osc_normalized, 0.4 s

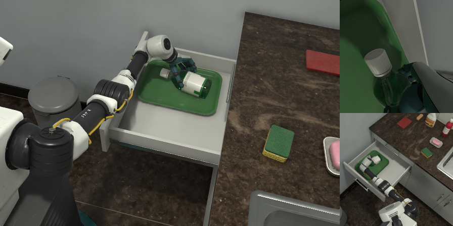R 739 -409 672, -30 -54 -79, 95 -15 -26, 71, tips 15 6 124, 21 92 125, 4 90 126, -13 86 122, -28 87 109. Camera -295 -517 1710, 63 10 -77, 23 -97 7

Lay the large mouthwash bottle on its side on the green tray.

[-0.008, 0.002, 0.004, 0.000, 0.000, 0.000, -0.17, 0.000, 0.000, 0.000, 0.000, 0.000, 0.000, 0.000, 0.000, 0.000, 0.000, 0.000, 0.000, 0.000, 0.000, 0.000]
